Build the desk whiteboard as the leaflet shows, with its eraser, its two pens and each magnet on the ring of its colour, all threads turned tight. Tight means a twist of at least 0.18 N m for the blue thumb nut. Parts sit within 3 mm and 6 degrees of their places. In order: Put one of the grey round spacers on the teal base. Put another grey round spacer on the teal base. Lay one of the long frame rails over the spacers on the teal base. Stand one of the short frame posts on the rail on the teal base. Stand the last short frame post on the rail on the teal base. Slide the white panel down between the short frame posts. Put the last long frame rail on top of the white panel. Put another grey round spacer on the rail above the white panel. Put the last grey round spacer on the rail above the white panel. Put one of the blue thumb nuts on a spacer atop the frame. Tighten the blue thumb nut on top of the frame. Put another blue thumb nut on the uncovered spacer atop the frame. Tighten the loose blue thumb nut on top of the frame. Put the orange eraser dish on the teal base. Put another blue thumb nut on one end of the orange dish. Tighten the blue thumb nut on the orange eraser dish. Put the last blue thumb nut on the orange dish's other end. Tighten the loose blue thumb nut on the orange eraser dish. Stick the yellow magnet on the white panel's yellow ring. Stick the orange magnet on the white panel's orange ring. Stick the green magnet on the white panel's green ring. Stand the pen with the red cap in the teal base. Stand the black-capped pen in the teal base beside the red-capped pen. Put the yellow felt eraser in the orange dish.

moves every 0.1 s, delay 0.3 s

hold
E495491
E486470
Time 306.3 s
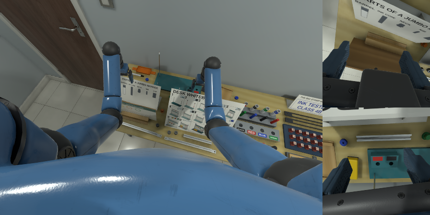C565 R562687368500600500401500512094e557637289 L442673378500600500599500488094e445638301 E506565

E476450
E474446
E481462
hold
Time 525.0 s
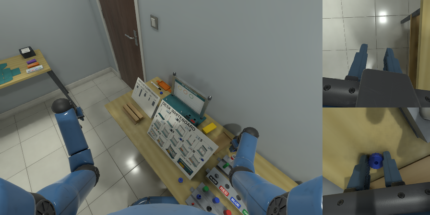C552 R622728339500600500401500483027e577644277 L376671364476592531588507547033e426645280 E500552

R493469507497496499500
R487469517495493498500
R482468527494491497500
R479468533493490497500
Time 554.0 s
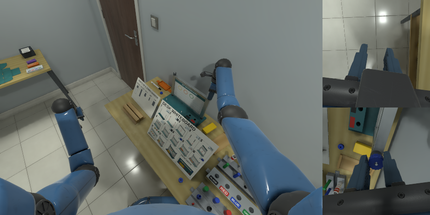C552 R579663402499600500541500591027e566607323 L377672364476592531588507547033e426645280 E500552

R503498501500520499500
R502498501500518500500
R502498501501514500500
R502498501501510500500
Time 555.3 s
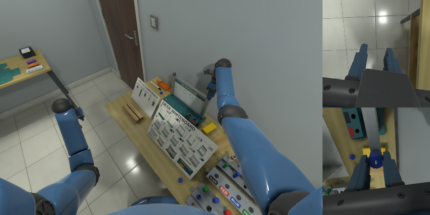C552 R579663402500600499575501566026e566606323 L376671364476592531588507547033e426645280 E500552

R500499501501514500500
hold
hold
R500499501500502500510
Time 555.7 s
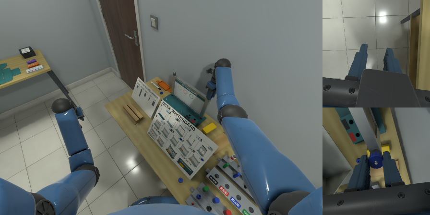C552 R579663402500600499589501545026e566606323 L376671364476592531588507547033e426645280 E500552

R500499501500502500507
hold
hold
hold
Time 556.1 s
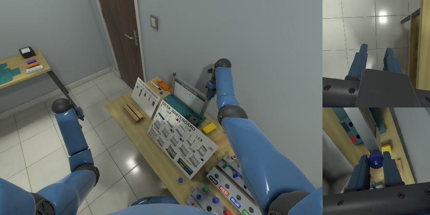C552 R579663402500600499591500542026e566606323 L376671364476592531588507547033e426645280 E500552

hold
hold
hold
hold
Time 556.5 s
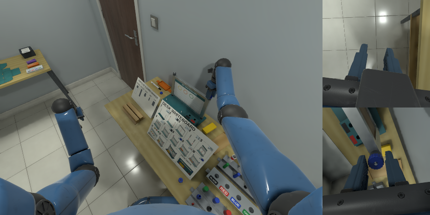C552 R579663402500600500591500541033e566606323 L376671364476592531588507547033e426645280 E500552

R501486500
R501473500500498500500
R500471500501497500500
R498475500501496500515
R496481501501494501500
R494488501502490502500
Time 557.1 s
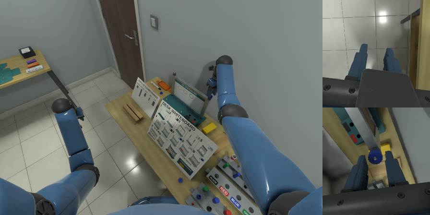C552 R579659402500600500591500541033e566605323 L376671364476592531588507547033e426645280 E500552

R492493500503487502500
R491496501504484503500
R491499500504482503500
R492501499504482503500
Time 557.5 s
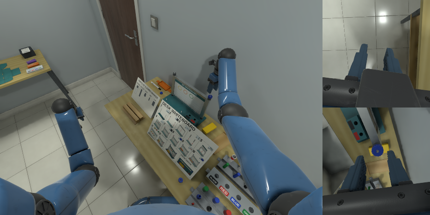C552 R578649403499600502588500548040e566605324 L376671364476592531588507547033e426645280 E500552

R491502499505482503500
R492503499505483502500
R492505498504483502500
R492505498504482502500
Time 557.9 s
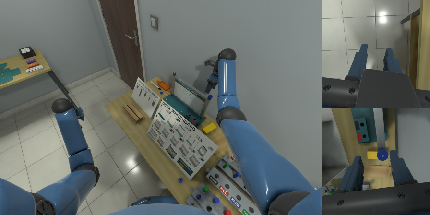C552 R574648403494600507573500569048e565609322 L376671364476592531588507547033e426645280 E500552

R493506497505482501500
R494506497505482501500
R494507496505482502500
R495507496505483502500
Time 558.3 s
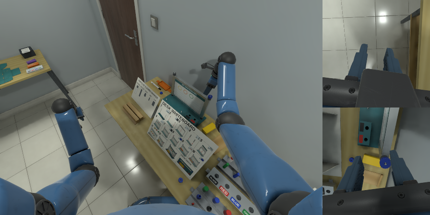C552 R570650402488599511552497586048e565613319 L376671364476592531588507547033e426645280 E500552

R495509496505483501500
R496508496506482500500
R497509495506482501500
R497509495506483501500
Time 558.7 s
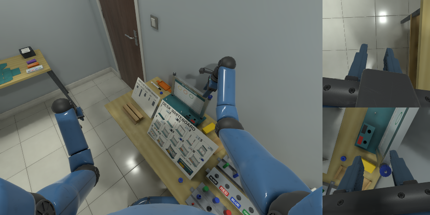C552 R567653400482597515523489597048e565618316 L376671364476592531588507547033e426645280 E500552

R498510494506483500500
R499510494506483500500
R499511493506483500500
R499511493506483500500
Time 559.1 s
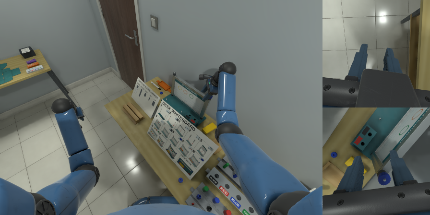C552 R566657399476595518496481598048e565622312 L376671364476592531588507547033e426645280 E500552

R499512493506482500500
R501511493507483500500
R502512492507483500500
R503512492507483499500
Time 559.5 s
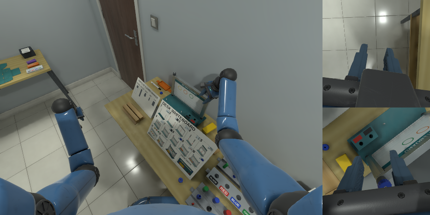C552 R565662396472594520471472591048e566627308 L376671364476592531588507547033e426645280 E500552

R502513491507483499500
R503513491508483499500
R505514490508483499500
R505514490508484499500
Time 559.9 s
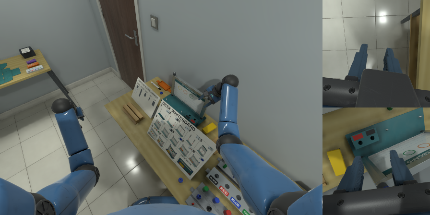C552 R566667393467592522451464579048e567630304 L376671364476592531588507547033e426645280 E500552

R505514489508484499500
R506514489508483498500
R507515489508483498500
R507515489509484498500
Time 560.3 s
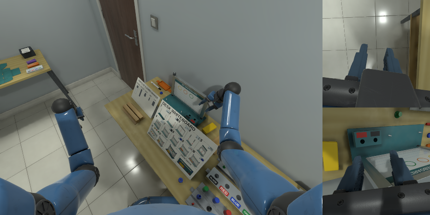C552 R567674388462590524430456556048e568635299 L376671364476592531588507547033e426645280 E500552

R508516488509484498500
R509515487509484498500
R509516486509484498500
R509516487509484498500
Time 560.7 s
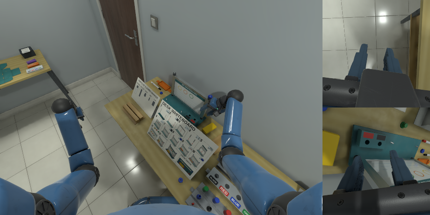C552 R570680384459588525419453534048e569638293 L376671364476592531588507547033e426645280 E500552

R509516486509484497500
R509516486509484497500
R509516485509485497500
R510516485510485497500
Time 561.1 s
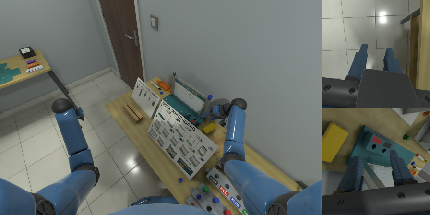C552 R574688378455585526412453502048e571641288 L376671364476592531588507547033e426645280 E500552

R509516485510484497500
R508515485509484497500
R508515485509484497500
R507515484510485497500
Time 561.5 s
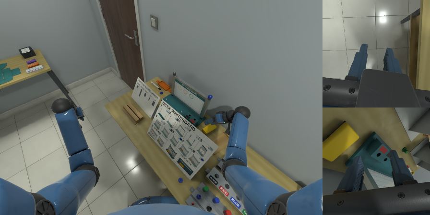C552 R578695371452584528413458475048e572643283 L376671364476592531588507547033e426645280 E500552

R506514485510485498500
R505513486510484498500
R504512486510484497500
R502512487509485497500
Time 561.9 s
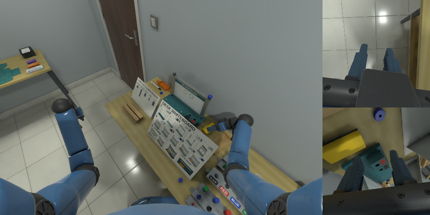C552 R582702364449582528420468449048e572645279 L376671364476592531588507547033e426645280 E500552

R500511488509485498500
R499509489510484499500
R497507491509485499500
R496506493509486499500
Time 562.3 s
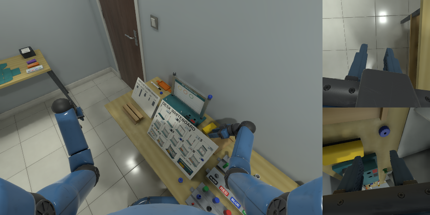C552 R583708359446579527434480427048e573646276 L376671364476592531588507547033e426645280 E500552

R495505494508487500500
R495503495506489500500
R495501497505492500500
R496501498504494500500
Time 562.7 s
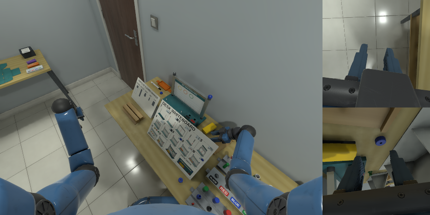C552 R582711355441577526450491414048e574646275 L376671364476592531588507547033e426645280 E500552

hold
R499500500500499500500
hold
hold
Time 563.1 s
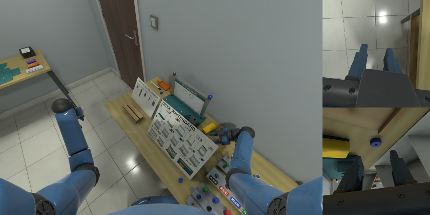C552 R580712353438575524464499407048e574646276 L376671364476592531588507547033e426645280 E500552

R490504504
R479509508
R475513509
R477514509
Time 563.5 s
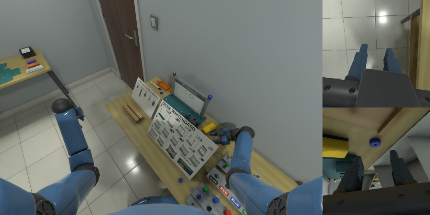C552 R580713353437574523466500406048e574646276 L376671364476592531588507547033e426645280 E500552

R483516507
R490518504
R496517501
R499513500
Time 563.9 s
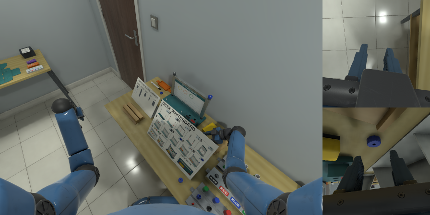C552 R571717356437575522466500406048e571646278 L376671364476592531588507547033e426645280 E500552

R500507500
hold
hold
hold
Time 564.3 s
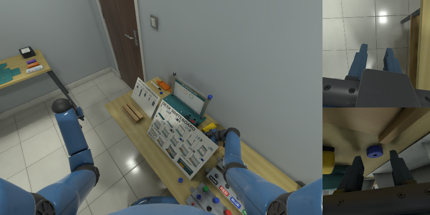C552 R567725358437574523466500406048e572644282 L376671364476592531588507547033e426645280 E500552

R500500500500500500469
hold
hold
hold
hold
